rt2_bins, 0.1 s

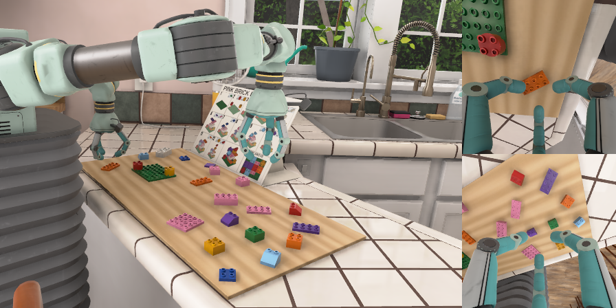R 499 -420 193, 0 0 -100, -86 -51 0, 44, tips 0 -30 146, 26 15 146, -26 15 146. L 392 167 51, 1 0 -100, -86 -52 -1, 47, tips 0 32 133, 27 -16 132, -27 -16 133. Base. Camera -137 -999 442, 65 70 -28, 74 -67 5

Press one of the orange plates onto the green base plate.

0 128 128 128 128 128 128 176 128 128 128 128 128 128 128 128 128 128 128 122 128 128 128 170 128 128 128 128 128 128 128 128 128 128 128 128
